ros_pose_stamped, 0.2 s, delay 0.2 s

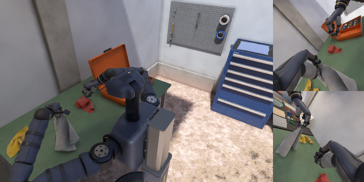R 456 -60 1077, 24 24 -94, 68 66 34, 0, tips 15 42 125, 24 51 125, 7 51 126, -10 41 62, -21 39 57. L 458 159 1077, 24 -24 -94, -66 67 -34, 2, tips 14 -39 124, 23 -56 125, 6 -55 125, -11 -43 56, -22 -42 51. Base. Camera -342 559 1803, 45 -68 -58, -83 -55 1
right_pose: {position: {x: 0.4560, y: -0.0598, z: 1.0769}, orientation: {x: 0.383, y: 0.908, z: 0.157, w: 0.065}}
right_gripper: {position: 0.0000}
right_thumb: {thumb_x: 0.0153, thumb_y: 0.0420, thumb_z: 0.1246}
right_index: {index_x: 0.0238, index_y: 0.0510, index_z: 0.1255}
right_middle: {middle_x: 0.0067, middle_y: 0.0507, middle_z: 0.1258}
right_ring: {ring_x: -0.0096, ring_y: 0.0406, ring_z: 0.0620}
right_little: {little_x: -0.0213, little_y: 0.0392, little_z: 0.0565}
left_pose: {position: {x: 0.4585, y: 0.1587, z: 1.0774}, orientation: {x: -0.372, y: 0.912, z: -0.159, w: 0.065}}
left_gripper: {position: 0.0015}
left_thumb: {thumb_x: 0.0144, thumb_y: -0.0390, thumb_z: 0.1240}
left_index: {index_x: 0.0231, index_y: -0.0557, index_z: 0.1253}
left_middle: {middle_x: 0.0062, middle_y: -0.0553, middle_z: 0.1248}
left_ring: {ring_x: -0.0105, ring_y: -0.0427, ring_z: 0.0557}
left_little: {little_x: -0.0221, little_y: -0.0418, little_z: 0.0510}
base: {forward: 0.0000, left: 0.0000, turn_left: 0.000}

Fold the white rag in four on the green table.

right_thumb: {thumb_x: 0.0152, thumb_y: 0.0452, thumb_z: 0.1236}
right_index: {index_x: 0.0236, index_y: 0.0488, index_z: 0.1249}
right_middle: {middle_x: 0.0066, middle_y: 0.0490, middle_z: 0.1249}
right_ring: {ring_x: -0.0097, ring_y: 0.0408, ring_z: 0.0626}
right_little: {little_x: -0.0206, little_y: 0.0390, little_z: 0.0572}
left_pose: {position: {x: 0.4585, y: 0.1587, z: 1.0775}, orientation: {x: -0.372, y: 0.912, z: -0.159, w: 0.065}}
left_gripper: {position: 0.0000}
left_thumb: {thumb_x: 0.0155, thumb_y: -0.0481, thumb_z: 0.1209}
left_index: {index_x: 0.0222, index_y: -0.0512, index_z: 0.1238}
left_middle: {middle_x: 0.0064, middle_y: -0.0515, middle_z: 0.1228}
left_ring: {ring_x: -0.0103, ring_y: -0.0427, ring_z: 0.0556}
left_little: {little_x: -0.0214, little_y: -0.0409, little_z: 0.0516}
